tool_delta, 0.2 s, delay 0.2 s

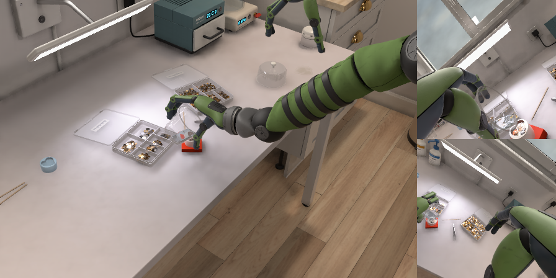R 232 536 1054, 0 100 0, -80 0 60, 118, tips 15 -28 141, 23 110 144, 6 110 144. L -26 749 962, -56 79 25, 64 60 -48, 84, tips 15 10 143, 23 -89 144, 6 -88 144. Camera 1585, 3 63 78, 100 -4 0

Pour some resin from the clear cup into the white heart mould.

R500500500500500500500 L495502505495518488484t499495502i499507500m500502500
